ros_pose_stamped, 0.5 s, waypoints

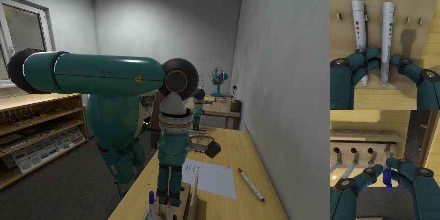R 437 -524 171, 0 -3 -100, 8 -100 3, 5, tips 0 -11 146, 12 10 146, -12 11 146. L 409 186 26, -1 1 -100, 1 100 1, 20, tips 0 19 146, 12 -18 147, -12 -18 146. Base. Camera 501 -767 428, -30 91 -28, 95 32 1
right_pose: {position: {x: 0.4371, y: -0.5235, z: 0.1708}, orientation: {x: 0.999, y: 0.042, z: -0.003, w: 0.016}}
right_gripper: {position: 0.0047}
right_thumb: {thumb_x: 0.0000, thumb_y: -0.0112, thumb_z: 0.1456}
right_index: {index_x: 0.0115, index_y: 0.0098, index_z: 0.1464}
right_middle: {middle_x: -0.0115, middle_y: 0.0112, middle_z: 0.1464}
left_pose: {position: {x: 0.4093, y: 0.1856, z: 0.0257}, orientation: {x: -0.004, y: -1.000, z: -0.003, w: 0.003}}
left_gripper: {position: 0.0200}
left_thumb: {thumb_x: 0.0000, thumb_y: 0.0192, thumb_z: 0.1455}
left_index: {index_x: 0.0115, index_y: -0.0179, index_z: 0.1466}
left_middle: {middle_x: -0.0115, middle_y: -0.0178, middle_z: 0.1464}
base: {forward: 0.0000, left: 0.0000, turn_left: 0.000}

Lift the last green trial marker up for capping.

right_pose: {position: {x: 0.4358, y: -0.5284, z: 0.1497}, orientation: {x: 0.999, y: 0.042, z: 0.004, w: 0.000}}
right_gripper: {position: 0.0002}
right_thumb: {thumb_x: 0.0000, thumb_y: -0.0075, thumb_z: 0.1442}
right_index: {index_x: 0.0115, index_y: 0.0083, index_z: 0.1463}
right_middle: {middle_x: -0.0115, middle_y: 0.0076, middle_z: 0.1449}
left_pose: {position: {x: 0.4092, y: 0.1864, z: 0.0236}, orientation: {x: -0.003, y: -1.000, z: -0.004, w: 0.004}}
left_gripper: {position: 0.0000}
left_thumb: {thumb_x: 0.0000, thumb_y: 0.0113, thumb_z: 0.1457}
left_index: {index_x: 0.0115, index_y: -0.0098, index_z: 0.1467}
left_middle: {middle_x: -0.0115, middle_y: -0.0096, middle_z: 0.1465}
